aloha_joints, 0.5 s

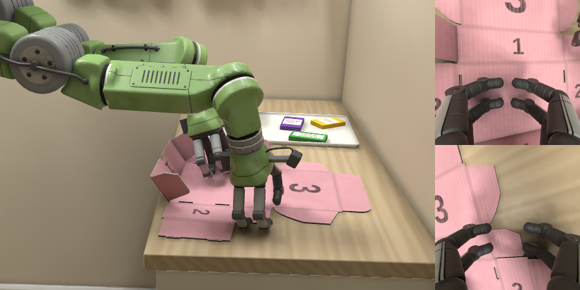R joints 3 20 46 23 39 -91 128, 670 -173 9, 24 19 -95, -23 -94 -25, 48, tips 18 -32 131, 18 32 130, -18 32 130, -18 -32 131. L joints -19 -8 61 44 32 -89 131, 579 3 10, 33 -21 -92, -10 -98 19, 12, tips 18 14 131, 18 -14 130, -18 -13 130, -18 14 130. Torso joints 711. Base. Camera 643 -1129 481, -6 94 -34, 100 7 3
[-0.327, -0.135, 1.066, 0.764, 0.556, -1.561, 2.284, 0.09, 0.018, 0.014, 0.131, 0.018, -0.014, 0.130, -0.018, -0.013, 0.130, -0.018, 0.014, 0.130, 0.045, 0.350, 0.810, 0.404, 0.683, -1.591, 2.240, 0.38, 0.018, -0.032, 0.131, 0.018, 0.032, 0.130, -0.018, 0.032, 0.130, -0.018, -0.032, 0.131, 0.711, 0.000, 0.000, 0.000]

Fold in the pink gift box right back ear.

[-0.323, -0.132, 1.038, 0.761, 0.550, -1.519, 2.260, 0.09, 0.018, 0.014, 0.131, 0.018, -0.014, 0.131, -0.018, -0.031, 0.140, -0.018, 0.014, 0.131, 0.025, 0.359, 0.808, 0.396, 0.677, -1.586, 2.260, 0.38, 0.018, -0.032, 0.131, 0.018, 0.033, 0.131, -0.018, 0.031, 0.131, -0.018, -0.032, 0.131, 0.710, 0.000, 0.000, 0.000]
